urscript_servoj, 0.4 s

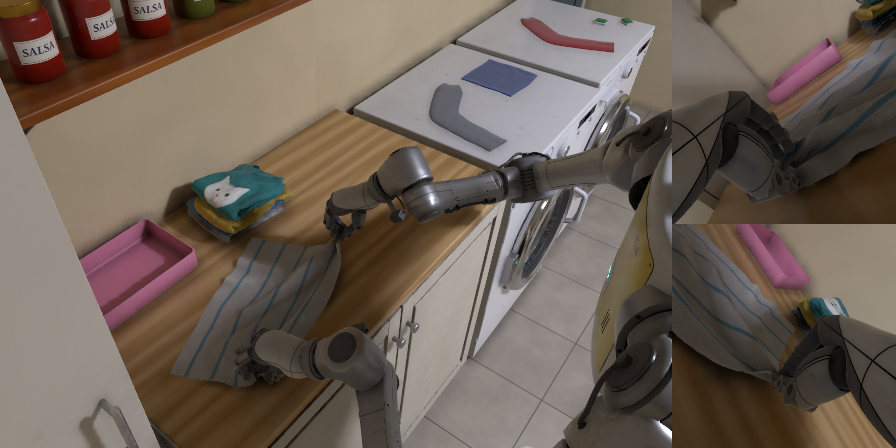R joints 30 38 -41 119 18 -82 42, 627 -177 65, 10 -8 -99, 96 25 8, 0, tips 19 53 130, 17 64 136, 5 56 132, -11 56 131. L joints 26 38 -54 112 -15 -71 72, 639 169 24, 40 6 -91, -92 -1 -40, 24, tips 15 -30 134, 25 -70 135, 6 -70 135, -11 -66 131. Torso joints 768. Base. Camera 265 660 915, 31 -68 -67, -91 -41 0
servoj([0.5306, 0.6586, -0.7121, 2.0720, 0.3226, -1.4356, 0.7348]) # right
rq_move(255) # right
set_thumb([0.019, 0.053, 0.130]) # right
set_index([0.017, 0.064, 0.136]) # right
set_middle([0.005, 0.056, 0.132]) # right
set_ring([-0.011, 0.056, 0.131]) # right
servoj([0.4483, 0.6614, -0.9474, 1.9539, -0.2676, -1.2374, 1.2604]) # left
rq_move(196) # left
set_thumb([0.015, -0.030, 0.134]) # left
set_index([0.025, -0.070, 0.135]) # left
set_middle([0.006, -0.070, 0.135]) # left
set_ring([-0.011, -0.066, 0.131]) # left
set_torso([0.768])
set_base([0.000, 0.000, 0.0000])

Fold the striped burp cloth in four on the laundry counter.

servoj([0.5048, 0.6662, -0.7087, 2.0784, 0.3053, -1.4292, 0.7437]) # right
set_thumb([0.021, 0.077, 0.116]) # right
set_index([0.022, 0.040, 0.125]) # right
set_middle([0.006, 0.051, 0.130]) # right
servoj([0.4429, 0.6597, -0.9468, 1.9529, -0.2807, -1.2329, 1.2668]) # left
rq_move(167) # left
set_thumb([0.014, -0.024, 0.134]) # left
set_index([0.025, -0.076, 0.135]) # left
set_middle([0.006, -0.076, 0.135]) # left
set_ring([-0.011, -0.077, 0.131]) # left
set_base([0.000, 0.000, -0.0003])
